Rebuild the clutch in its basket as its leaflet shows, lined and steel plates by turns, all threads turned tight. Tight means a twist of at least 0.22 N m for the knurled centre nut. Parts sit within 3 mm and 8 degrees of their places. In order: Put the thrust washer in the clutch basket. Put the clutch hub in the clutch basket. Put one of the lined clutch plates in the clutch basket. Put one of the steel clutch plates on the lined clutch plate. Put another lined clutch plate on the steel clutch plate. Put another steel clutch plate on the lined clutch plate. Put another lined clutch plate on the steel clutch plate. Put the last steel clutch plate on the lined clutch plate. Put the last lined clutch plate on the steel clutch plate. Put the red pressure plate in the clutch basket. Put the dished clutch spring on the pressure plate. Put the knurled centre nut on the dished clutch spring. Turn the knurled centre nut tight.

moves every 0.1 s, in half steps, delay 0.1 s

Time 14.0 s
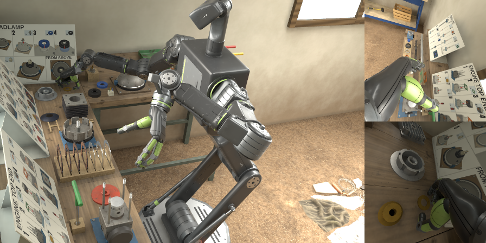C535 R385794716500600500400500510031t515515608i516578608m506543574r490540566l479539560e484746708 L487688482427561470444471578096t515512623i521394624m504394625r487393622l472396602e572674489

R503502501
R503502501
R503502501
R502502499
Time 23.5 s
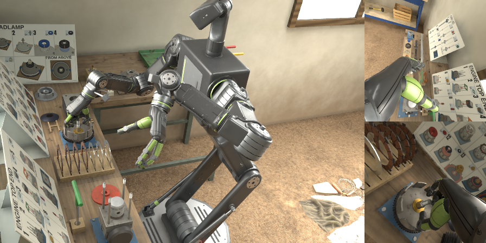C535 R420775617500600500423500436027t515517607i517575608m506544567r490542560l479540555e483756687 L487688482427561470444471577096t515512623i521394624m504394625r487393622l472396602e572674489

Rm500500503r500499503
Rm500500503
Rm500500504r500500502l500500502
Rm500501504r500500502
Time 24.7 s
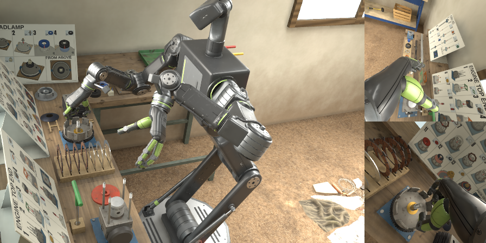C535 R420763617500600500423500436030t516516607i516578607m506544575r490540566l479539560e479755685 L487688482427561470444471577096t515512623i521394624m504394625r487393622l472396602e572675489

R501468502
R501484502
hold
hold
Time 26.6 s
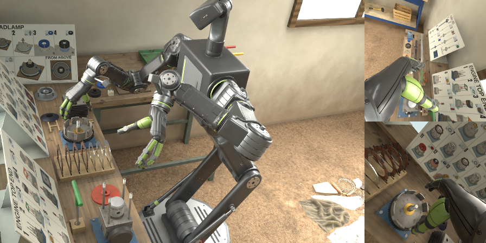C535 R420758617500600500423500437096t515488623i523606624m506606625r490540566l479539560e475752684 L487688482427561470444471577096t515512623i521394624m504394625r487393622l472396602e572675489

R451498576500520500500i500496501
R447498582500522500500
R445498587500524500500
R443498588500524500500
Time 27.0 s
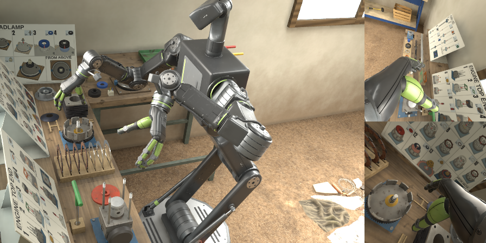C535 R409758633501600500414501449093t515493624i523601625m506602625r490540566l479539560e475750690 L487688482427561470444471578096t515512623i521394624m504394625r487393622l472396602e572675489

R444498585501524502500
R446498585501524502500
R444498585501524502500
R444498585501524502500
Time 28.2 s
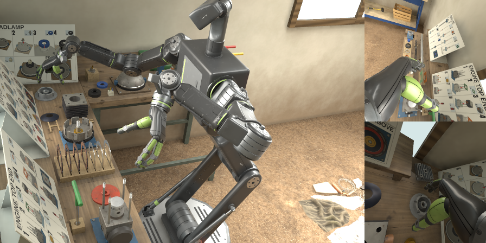C535 R372766687501600499400501499093t515493624i523601625m506602625r490540566l479539560e469739700 L487688482427561470444471578096t515512623i521394624m504394625r487393622l472396602e572675489

R469536551503514501500
R481542534501510502500
R493544514
R499538503
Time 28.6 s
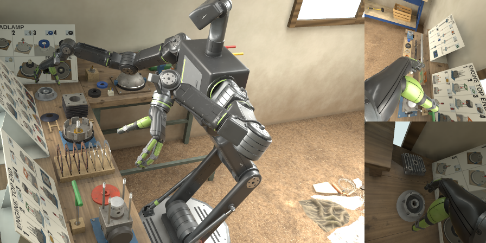C535 R365775697501600499400501509093t515493624i523601625m506602625r490540566l479539560e465735698 L487688482427561470444471578096t515512623i521394624m504394625r487393622l472396602e572675489

R504524498
hold
hold
hold
hold
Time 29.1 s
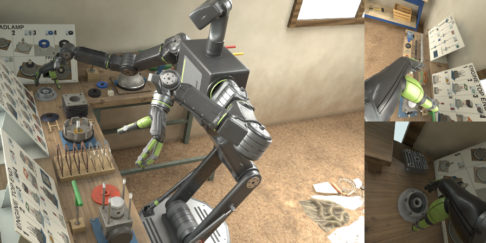C535 R365779697500600500400500509093t515493624i523601625m506602625r490540566l479539560e465736697 L487688482427561470444471577096t515512623i521394624m504394625r487393622l472396602e572675489

hold
R502496499
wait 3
R500508494
R495518489
R496522491
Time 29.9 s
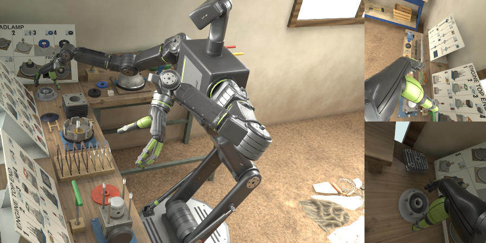C535 R365781696500600500400500509093t515493624i523601625m506602625r490540566l479539560e465736696 L487688482427561470444471578096t515512623i521394624m504394625r487393622l472396602e572675489

R500520496
R504520498
R504518500
R502508499
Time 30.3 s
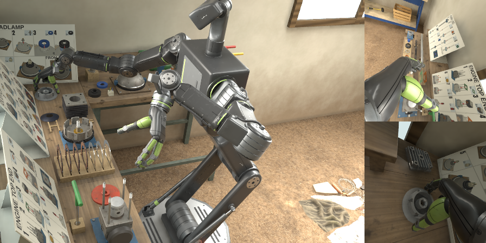C535 R364786695500600499400500509093t515493624i523601625m506602625r490540566l479539560e464737694 L487688482427561470444471578096t515512623i521394624m504394625r487393622l472396602e572675489

R502502499
hold
Rt500504500i500494500m500495500
hold
Rm500495500
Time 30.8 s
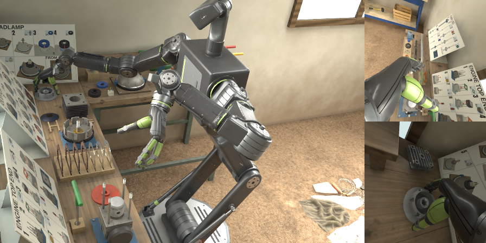C535 R364787695500600500400500509091t515494625i523600625m506601625r490540566l479539560e464737694 L487688482427561470444471578096t515512623i521394624m504394625r487393622l472396602e572675489

Rt500503499i500502500m500495500
Rt500504500m500495500
Rt500504500m501500500
Rt500505500m500501500
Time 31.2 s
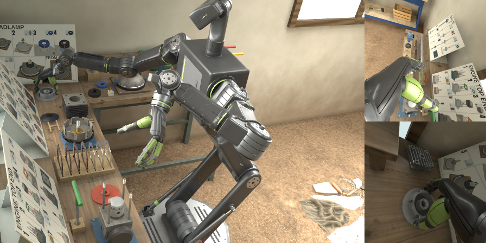C535 R364787695500600500400500509082t515500624i524599625m506594625r490540566l479539560e464737694 L487688482427561470444471578096t515512623i521394624m504394625r487393622l472396602e572675489

Rt500505500
Rt500504500
Rt500505500
Rt500502500i500498500m500498500
Rt500509500i500494501m500495500r500501498l500500498
Rt501517500i500490502m500491500r500500497
Rt501522499i500490502m500489500l501500497
Rr500500497l501501497
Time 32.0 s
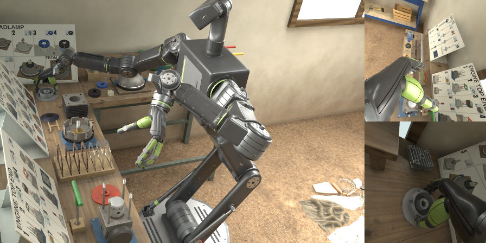C535 R364787695500600500400500509073t515506624i524595626m506595625r490540564l479539558e464737694 L487688482427561470444471577096t515512623i521394624m504394625r487393622l472396602e572675489

Rt501522498i499490500m500488499r500500497
Rl501500498
Rr500500497l500500498
Rl500500498
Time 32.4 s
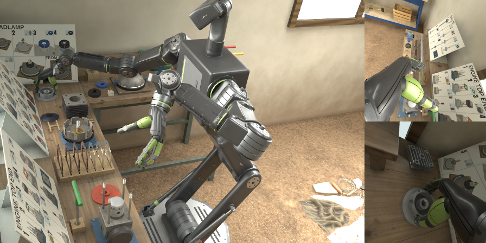C535 R364787695500600500400500509072t515507625i524594626m506594625r490540561l479540555e464737694 L487688482427561470444471577096t515512623i521394624m504394625r487393622l472396602e572675489

R503494501
R500478500r500501498l500501498
R502458499
R504448494500498500500
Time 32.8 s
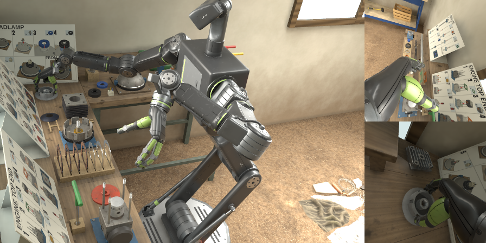C535 R364784695500600500400501509072t515507625i524595626m506594625r490540558l478540553e464737694 L487688482427561470444471578096t515512623i521394624m504394625r487393622l472396602e572675489

R514446486500494500500r500501499l500501499
R526440463500484500500
R541434442500474500500
R550430432500470500500t500521498r500501499
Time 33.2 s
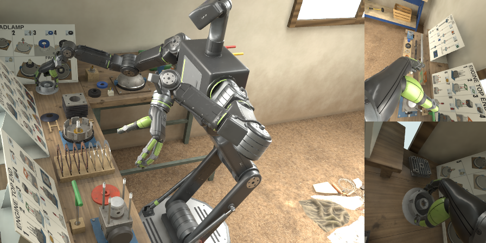C535 R368773689500600500400500501072t515507625i524595626m506594625r490541557l478541551e466737697 L487688482427561470444471578096t515512623i521394624m504394625r487393622l472396602e572675489

R551430430499470498500
R554434426499468498500
R557440423497464499500r499501499
R560450419497464499500
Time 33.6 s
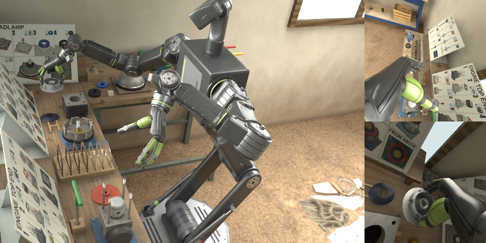C535 R379759674500600501402500478072t515507625i524594626m506594625r490542556l478542551e470739700 L487688482427561470444471577096t515512623i521394624m504394625r487393622l472396602e572675489

R561460417499462498500
R564474413499462498500
R565484411497460499500
R567492410497460499500
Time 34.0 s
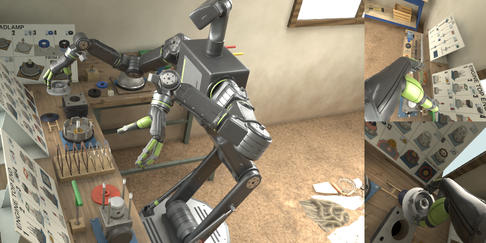C535 R393752657500600500412500452072t515507625i524594626m506594625r490543556l478542551e471741700 L487688482427561470444471577096t515512623i521394624m504394625r487393622l472396602e572675489

R566494413499460498500
R566496413499462498500
R565496411497462499500
R564496413497460499500
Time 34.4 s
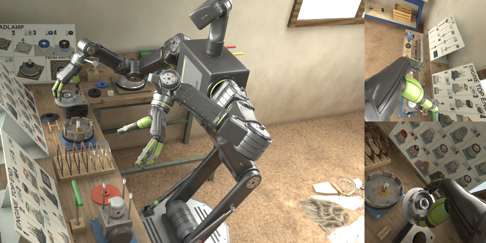C535 R407752638500600500430500429072t515507625i524594626m506594625r490543556l478542551e472744696 L487688482427561470444471577096t515512623i521394624m504394625r487393622l472396602e572675489

R563496416499462498500
R558498425499466498500e495512461
R548502437497472499500
R531514464498482501500
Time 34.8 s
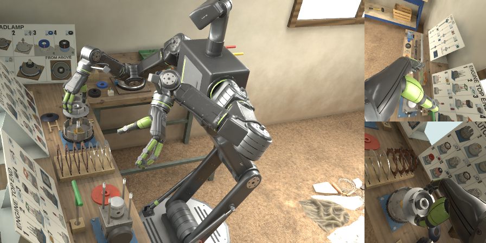C535 R420752620500600500452500413072t515507625i524594626m506594625r490543556l478542551e471746689 L487688482427561470444471577096t515512623i521394624m504394625r487393622l472396602e572674489

R514526486
R504520498
R501506502
hold
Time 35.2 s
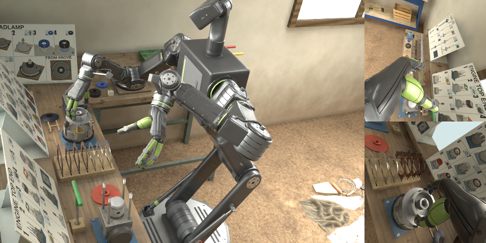C535 R422756617500600500456500410072t515507625i524594626m506594625r490543556l478542551e472749687 L487688482427561470444471578096t515512623i521394624m504394625r487393622l472396602e572674489

hold
R499502503503500503500
R497508503504500505500
R497516503
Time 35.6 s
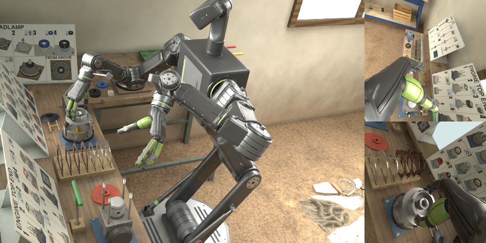C535 R422757617499600501456501410072t515507625i524594626m506594625r490543556l478542551e472749687 L487688482427561470444471577096t515512623i521394624m504394625r487393622l472396602e572674489

R499522503501500502500
R501524502
R501526502501500502500
R501528502
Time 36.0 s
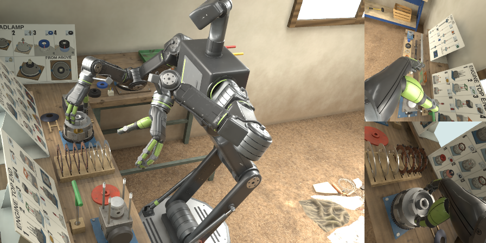C535 R421762617498600502456501410072t515507625i524594626m506594625r490543556l478542551e474750688 L487688482427561470444471577096t515512623i521394624m504394625r487393622l472396602e572674489

R503526503
R503516503
hold
hold
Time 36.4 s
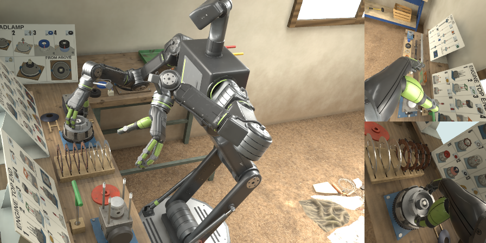C535 R421767617497600502456501410072t515507625i524594626m506594625r490543556l478542551e477752689 L487688482427561470444471577096t515512623i521394624m504394625r487393622l472396602e572674489

hold
R503498501
R503502501
R501506502
R501508502
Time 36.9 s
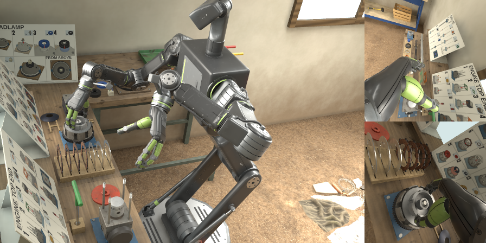C535 R422768617497600502456501410072t515507625i524594626m506594625r490543556l478542551e477752689 L487688482427561470444471577096t515512623i521394624m504394625r487393622l472396602e572674489

R503508501
R501508502
R501506502
R501506502
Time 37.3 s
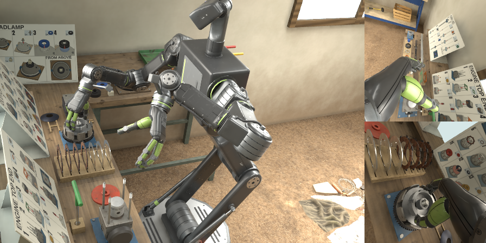C535 R421770617497600502456501410072t515507625i524595625m506594625r490543556l478542551e478752689 L487688482427561470444471577096t515512623i521394624m504394625r487393622l472396602e572674489

R501508502
R501508502
R501506502
R501506502
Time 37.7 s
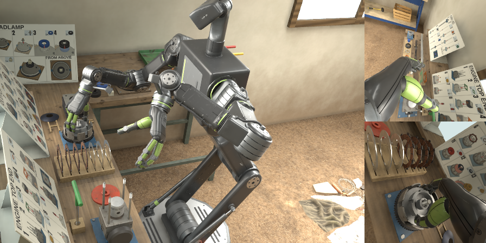C535 R422772617497600502456501410072t515507625i524595625m506594625r490543556l478542551e479753689 L487688482427561470444471577096t515512623i521394624m504394625r487393622l472396602e572674489

R501506502
R501504502
R501506502
R501506502
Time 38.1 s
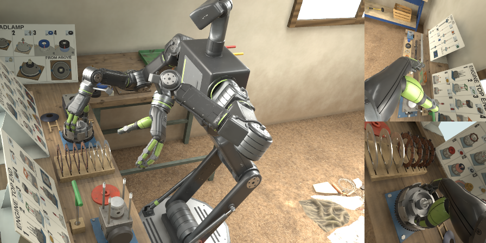C535 R422774617497600502456500410072t515507625i524594625m506594625r490543556l478542551e479753690 L487688482427561470444471577096t515512623i521394624m504394625r487393622l472396602e572674489

R501498502500500500500
R501496502
hold
R501496502502500499500
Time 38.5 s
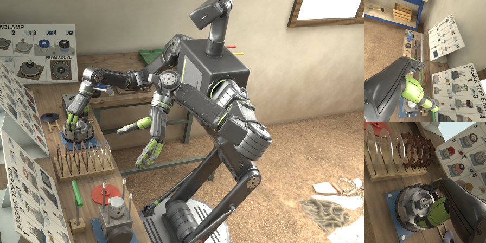C535 R422774617497600501456499410072t515507625i524594625m506594625r490543556l478542551e480753690 L487688482427561470444471577096t515512623i521394624m504394625r487393622l472396602e572674489

hold
hold
R501498502t500516499i499493501m500491500
Rt500505500i500498500m500497500
Rt500499500i500501500m500501500
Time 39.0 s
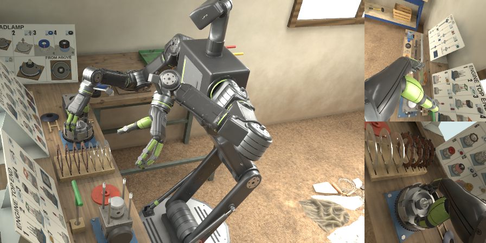C535 R422773617497600502456500410072t515507625i524595626m506594625r490543556l478542551e480753690 L487688482427561470444471577096t515512623i521394624m504394625r487393622l472396602e572674489

Rt500497500i500503500m500503500
Rt500497500i500504500m500504500
hold
R501496502t500498500i500499500
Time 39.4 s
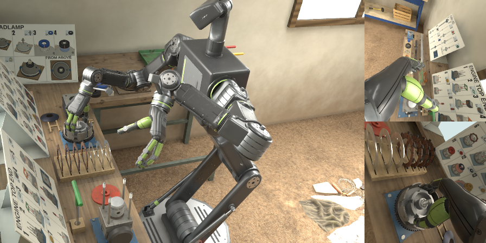C535 R421773617497600502456500410078t515504625i524599625m506596625r490543556l478542551e480753690 L487688482427561470444471577096t515512623i521394624m504394625r487393622l472396602e572674489

R501472502i500496500m500503500
R502446499499502498500t500504500i500494500m500495500r500498510l501497508
R504438490495508493500t500510500i500488500m500488500
R506446478489516489500i500488500
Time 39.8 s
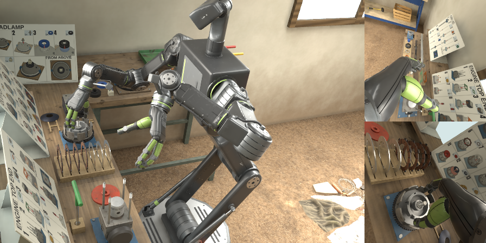C535 R422766617498600501455500411074t515505625i524594625m506595625r490541560l479540555e477752689 L487688482427561470444471577096t515512623i521394624m504394625r487393622l472396602e572674489

R508462471485522484500t500509500i500488500m500488500
R509478468482526482500t500509500i500488500m500488500
R510488466480526482500t500509500i500488500m500488500
R512490467480528482500t500509500i500488500m500488500
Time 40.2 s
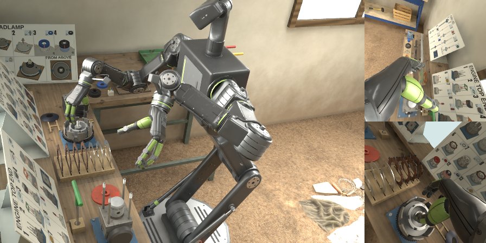C535 R424759610509599489440497420046t515517625i524578626m506579625r490541566l479539559e475752683 L487688482427561470444471577096t515512623i521394624m504394625r487393622l472396602e572674489

R512490467482528483500t500510500i500487500m500488500
R512492467482526483500t500511500i500489500m500488500
R511492468482526482500t500505500i500494500m500494500
R511492468480528482500t500505500i500496500m500495500
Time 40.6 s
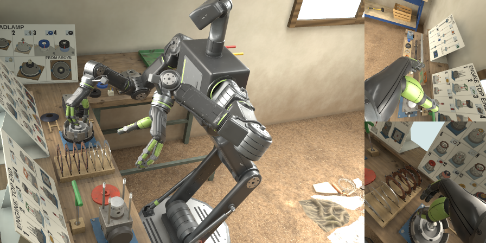C535 R426758602519594473425496434020t515529625i524563626m506564626r490541566l479539559e478756677 L487688482427561470444471577096t515512623i521394624m504394625r487393622l472396602e572674489

R511492468481528484500t500505498i499496499m500497499
R514494466482526483500t501513496i499493498m500493497r500500498l500501498
R515500464482524483500t499501500i500500499m500499500r500500501l500501500
R515508464485522484500i500502501r500500501l500500501e527516476
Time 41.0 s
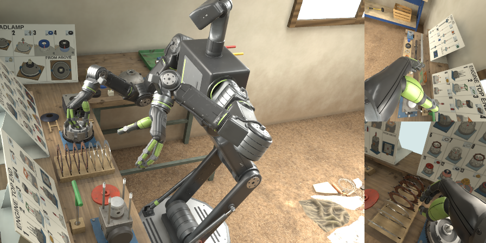C535 R429756593524586455413498451005t516538623i523557624m506559624r490541565l478539558e483760670 L487688482427561470444471577096t515512623i521394624m504394625r487393622l472396602e572674489

R515522468490514491500e518510497
R513530478e515506505
R507520491t500499500
R504506498
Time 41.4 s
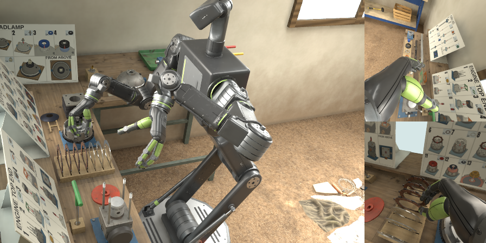C535 R432761587525582448409501458013t515533625i523561626m506561625r490541566l478539560e488762668 L487688482427561470444471577096t515512623i521394624m504394625r487393622l472396602e572674489

hold
hold
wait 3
R500498504
hold
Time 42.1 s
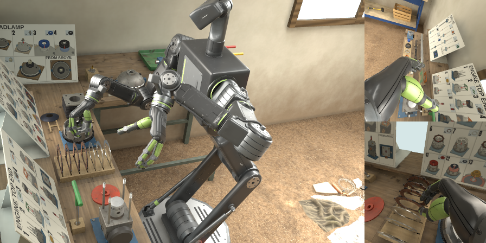C535 R432761586524582448409501458013t515533625i523561626m506561625r490541566l478539560e489762668 L487688482427561470444471577096t515512623i521394624m504394625r487393622l472396602e572674489

hold
hold
R505508496
R509518490e503502507
R512520487e499500513
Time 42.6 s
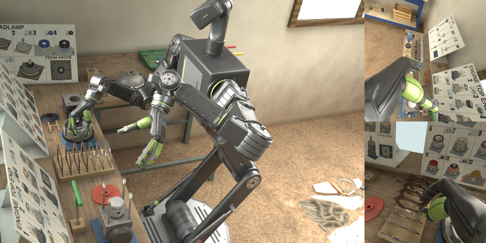C535 R432762586524582448409501458013t515533625i523561626m506561625r490541566l478539560e489763668 L487688482427561470444471577096t515512623i521394624m504394625r487393622l472396602e572674489

R511518489e498500512
R509510494e500500506
hold
R501498502
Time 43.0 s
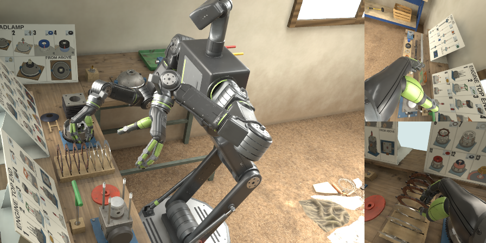C535 R434766583525582448409501458013t515533625i523561626m506561625r490541566l478539560e489763670 L487688482427561470444471577096t515512623i521394624m504394625r487393622l472396602e572674489

Rt500506500i500494500m500495500
hold
Ri500493500m500495500
Rt500505499i500498499m500500499
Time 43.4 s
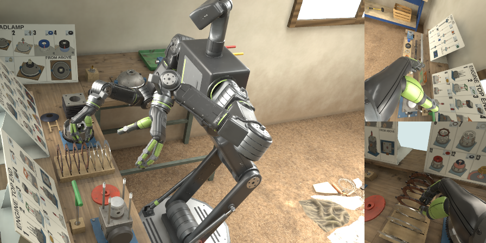C535 R434766583524582448409501458005t515537625i524557626m506558626r490541566l478539560e489763670 L487688482427561470444471577096t515512623i521394624m504394625r487393622l472396602e572674489

Rt500505500
hold
R503498503t501502499i499494499m500496499r500500499l501500499
Rt501506497i499491498m500493498r500500497l501501498
